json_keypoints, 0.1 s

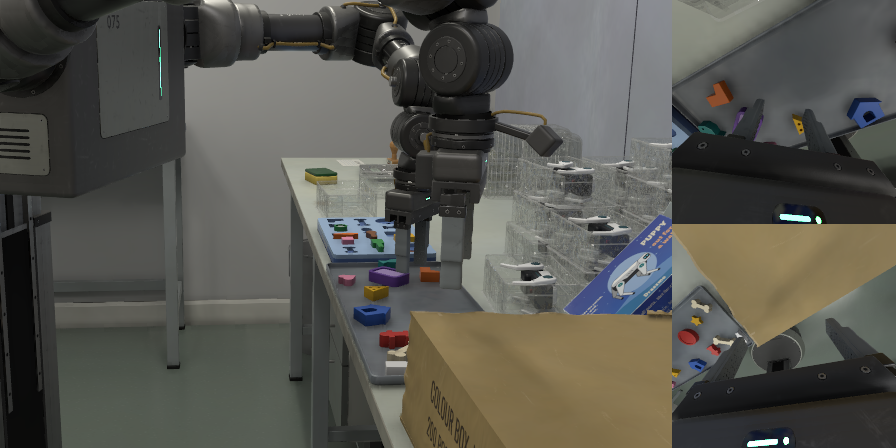R 582 -206 204, 0 0 -100, 0 -100 0, 110. L 468 301 64, 0 0 -100, -32 -95 0, 54. Camera 656 -1138 452, -21 95 -22, 98 22 2
{"right": {"points": [582.0, -206.4, 323.9, 582.0, -141.5, 203.9, 581.9, -271.5, 204.0]}, "left": {"points": [468.9, 300.8, 184.1, 456.8, 266.3, 64.0, 480.2, 336.4, 64.2]}}

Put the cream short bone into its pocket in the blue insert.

{"right": {"points": [581.9, -206.4, 323.9, 582.0, -141.5, 203.9, 581.7, -271.4, 203.9]}, "left": {"points": [502.6, 239.2, 184.8, 488.4, 204.8, 64.9, 516.5, 273.1, 64.7]}}
